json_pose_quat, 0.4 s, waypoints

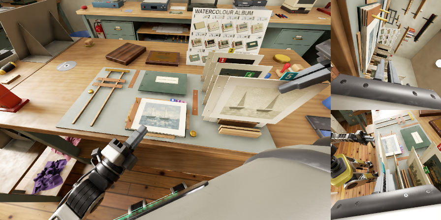R 216 -359 252, 33 62 -71, 88 -47 0, 3. L 310 -20 88, 60 -80 4, 3 6 100, 10. Base. Head -20 52. Camera 111 -26 433, 58 -21 -79, -34 -94 0
{"right": {"position": [0.216, -0.359, 0.252], "rotation": [0.195, -0.793, -0.478, -0.324], "gripper": 0.003}, "left": {"position": [0.310, -0.020, 0.088], "rotation": [0.690, 0.653, 0.237, 0.206], "gripper": 0.010}, "base": [0.000, 0.000, 0.000], "head": [-0.350, 0.907]}

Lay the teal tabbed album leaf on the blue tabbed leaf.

{"right": {"position": [0.263, -0.271, 0.374], "rotation": [0.196, -0.792, -0.477, -0.327], "gripper": 0.000}, "left": {"position": [0.310, -0.020, 0.087], "rotation": [0.690, 0.652, 0.236, 0.206]}}
